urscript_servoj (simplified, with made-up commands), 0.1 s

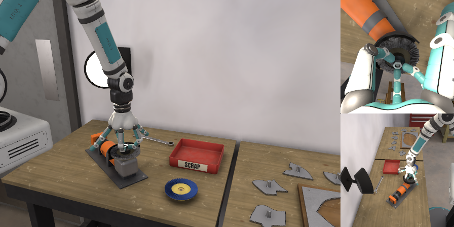R joints 10 33 124 -1 23 106, 471 -77 985, 0 -1 -100, -43 -90 1, 26, tips 0 -22 133, 111 -36 131, 12 17 132, -13 17 133, -111 -36 131. Torso joints 852. Base. Camera -221 -683 1480, 80 47 -37, 51 -86 0
servoj([0.1832, 0.5728, 2.1683, -0.0134, 0.4023, 1.8494])
rq_move(212)
set_thumb([0.000, -0.022, 0.133])
set_index([0.111, -0.036, 0.131])
set_middle([0.012, 0.017, 0.132])
set_ring([-0.013, 0.017, 0.133])
set_little([-0.111, -0.036, 0.131])
set_torso([0.852])
set_base([0.000, 0.000, 0.0000])

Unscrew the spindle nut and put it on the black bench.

servoj([0.1851, 0.5706, 2.1746, -0.0122, 0.3920, 2.2880])
set_thumb([0.000, -0.021, 0.133])
set_index([0.112, -0.037, 0.130])
set_middle([0.013, 0.016, 0.132])
set_little([-0.113, -0.037, 0.129])
